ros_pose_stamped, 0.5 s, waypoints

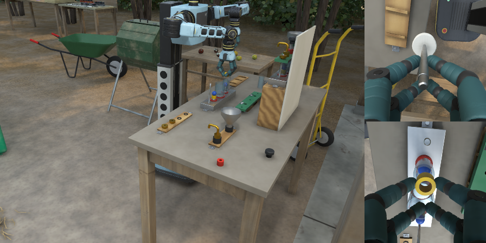R 397 -332 986, 0 0 -100, 100 -6 0, 20, tips 19 -17 130, 19 18 131, -19 7 127, -19 -7 127. L 311 95 1042, 1 0 -100, -100 -3 -1, 5, tips 19 9 132, 19 -12 132, -19 -5 130, -19 6 130. Base. Camera 803 -1860 1481, -35 82 -46, 91 41 3
right_pose: {position: {x: 0.3974, y: -0.3316, z: 0.9864}, orientation: {x: 0.728, y: 0.685, z: 0.002, w: 0.001}}
right_gripper: {position: 0.0196}
right_thumb: {thumb_x: 0.0185, thumb_y: -0.0175, thumb_z: 0.1304}
right_index: {index_x: 0.0186, index_y: 0.0183, index_z: 0.1309}
right_middle: {middle_x: -0.0186, middle_y: 0.0071, middle_z: 0.1271}
right_ring: {ring_x: -0.0186, ring_y: -0.0070, ring_z: 0.1271}
left_pose: {position: {x: 0.3115, y: 0.0946, z: 1.0421}, orientation: {x: -0.718, y: 0.696, z: -0.005, w: 0.002}}
left_gripper: {position: 0.0045}
left_thumb: {thumb_x: 0.0188, thumb_y: 0.0086, thumb_z: 0.1316}
left_index: {index_x: 0.0186, index_y: -0.0122, index_z: 0.1317}
left_middle: {middle_x: -0.0186, middle_y: -0.0054, middle_z: 0.1304}
left_ring: {ring_x: -0.0186, ring_y: 0.0060, ring_z: 0.1303}
base: {forward: 0.0000, left: 0.0000, turn_left: 0.000}

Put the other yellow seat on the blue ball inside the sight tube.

right_pose: {position: {x: 0.3959, y: -0.3324, z: 0.9793}, orientation: {x: 0.728, y: 0.686, z: 0.000, w: 0.000}}
right_gripper: {position: 0.0046}
right_thumb: {thumb_x: 0.0185, thumb_y: -0.0097, thumb_z: 0.1276}
right_index: {index_x: 0.0186, index_y: 0.0050, index_z: 0.1264}
right_middle: {middle_x: -0.0186, middle_y: 0.0054, middle_z: 0.1264}
right_ring: {ring_x: -0.0186, ring_y: -0.0053, ring_z: 0.1264}
left_pose: {position: {x: 0.3055, y: 0.0933, z: 1.0442}, orientation: {x: -0.714, y: 0.700, z: -0.002, w: -0.002}}
left_gripper: {position: 0.0005}
left_thumb: {thumb_x: 0.0188, thumb_y: -0.0010, thumb_z: 0.1277}
left_index: {index_x: 0.0186, index_y: 0.0037, index_z: 0.1251}
left_middle: {middle_x: -0.0186, middle_y: 0.0055, middle_z: 0.1252}
left_ring: {ring_x: -0.0186, ring_y: -0.0049, ring_z: 0.1251}
base: {forward: 0.0002, left: -0.0002, turn_left: 0.000}
